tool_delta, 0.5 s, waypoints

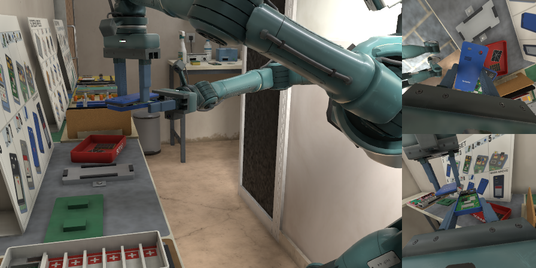R -129 183 913, -66 -1 -75, -75 0 66, 49. L -138 140 822, 0 100 -1, -85 1 53, 50. Base. Camera 286, 0 26 96, 100 -1 0

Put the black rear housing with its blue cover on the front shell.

R500500500500500500488 L451539509499501518487 B500500500
